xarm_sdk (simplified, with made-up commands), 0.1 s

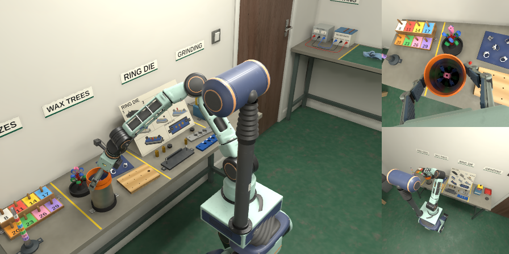R 511 365 152, 45 24 -86, 46 -89 0, 105. Base. Camera -562 857 1135, 59 -59 -55, -72 -69 -3
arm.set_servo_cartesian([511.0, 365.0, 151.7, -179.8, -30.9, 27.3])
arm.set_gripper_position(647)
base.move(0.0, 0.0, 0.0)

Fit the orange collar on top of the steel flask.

arm.set_servo_cartesian([510.9, 365.1, 151.6, -179.7, -30.8, 27.2])
arm.set_gripper_position(850)
base.move(0.1, -0.2, 0.0)
